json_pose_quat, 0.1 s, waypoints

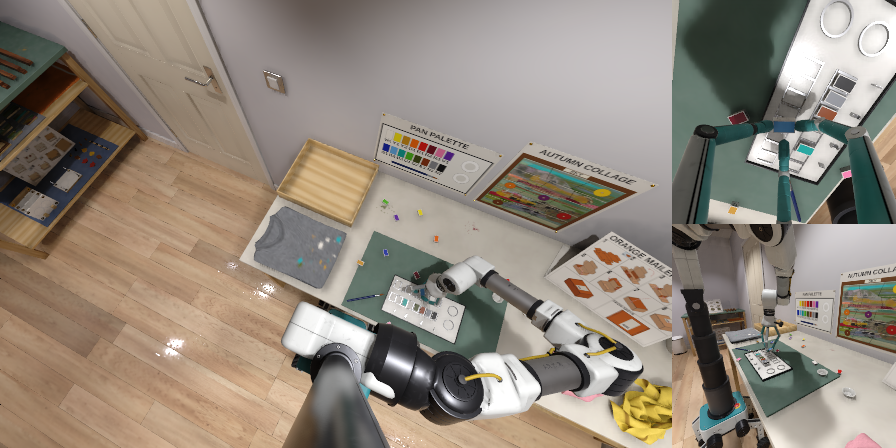R 308 -225 864, -5 12 -99, -99 14 6, 26, tips 0 -22 199, 19 12 199, -13 7 197. Base. Camera 24 11 2039, 33 15 -93, 40 -92 -1
{"arm": {"position": [0.308, -0.225, 0.864], "rotation": [0.023, -0.651, 0.756, 0.062], "gripper": 0.026, "thumb": [0.000, -0.022, 0.199], "index": [0.019, 0.012, 0.199], "middle": [-0.013, 0.007, 0.197]}, "base": [0.000, 0.000, 0.000]}

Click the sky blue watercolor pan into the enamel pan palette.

{"arm": {"position": [0.259, -0.159, 0.853], "rotation": [0.030, -0.505, 0.860, 0.060], "gripper": 0.012, "thumb": [0.000, -0.018, 0.198], "index": [0.014, 0.005, 0.197], "middle": [-0.012, 0.007, 0.197]}}
